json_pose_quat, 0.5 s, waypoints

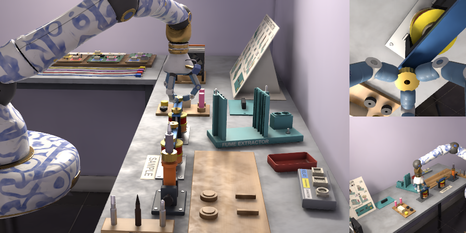R 417 444 92, -1 -1 -100, -98 -22 1, 21, tips 0 -20 132, 17 9 132, -14 9 132. Camera 607 -996 525, -13 94 -31, 99 14 0
{"arm": {"position": [0.417, 0.444, 0.092], "rotation": [0.005, 0.780, -0.626, 0.000], "gripper": 0.021, "thumb": [0.000, -0.020, 0.132], "index": [0.017, 0.009, 0.132], "middle": [-0.014, 0.009, 0.132]}}

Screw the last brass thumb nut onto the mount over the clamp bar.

{"arm": {"position": [0.418, 0.445, 0.091], "rotation": [0.003, 0.300, -0.954, 0.003], "gripper": 0.006, "thumb": [0.000, -0.013, 0.128], "index": [0.006, 0.006, 0.125], "middle": [-0.005, 0.003, 0.126]}}
